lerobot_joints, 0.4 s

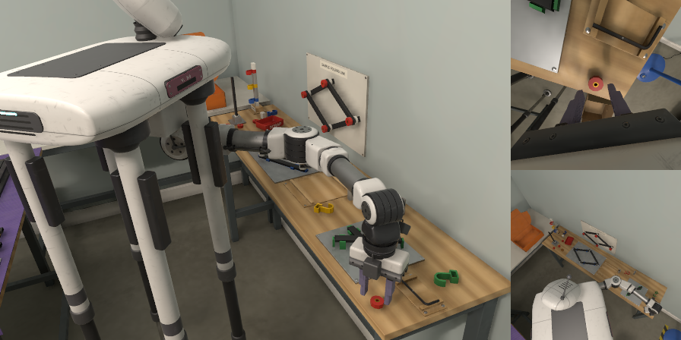R joints 79 89 88 64 91 91 -130, 3 -603 41, -2 0 -100, -24 -97 0, 43. Torso joints 557. Base. Camera -695 -671 723, 80 38 -47, 38 -92 -9
{"j1.pos": 78.9, "j2.pos": 89.3, "j3.pos": 87.6, "j4.pos": 64.4, "j5.pos": 90.9, "j6.pos": 90.9, "j7.pos": -129.6, "grip.pos": 39, "t1.pos": 556.8, "forward.pos": 0.0, "left.pos": 0.0, "turn_left.pos": 0.0}

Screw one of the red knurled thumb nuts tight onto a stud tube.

{"j1.pos": 78.4, "j2.pos": 87.4, "j3.pos": 88.8, "j4.pos": 64.0, "j5.pos": 91.9, "j6.pos": 89.0, "j7.pos": -129.3, "grip.pos": 39, "t1.pos": 556.8, "forward.pos": -0.1, "left.pos": -0.1, "turn_left.pos": 0.0}
